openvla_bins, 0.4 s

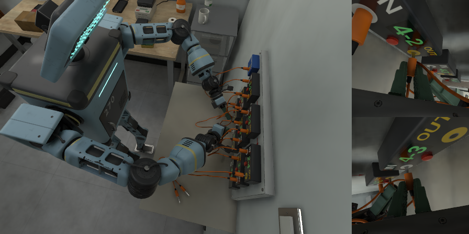R 262 72 878, 66 -19 72, -15 91 38, 13. L 287 0 924, 50 86 10, -15 20 -97, 13. Base. Camera 896, 0 -47 -88

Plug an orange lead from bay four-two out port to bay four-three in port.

141 132 126 128 128 128 1 141 131 127 128 128 128 1 128 128 128
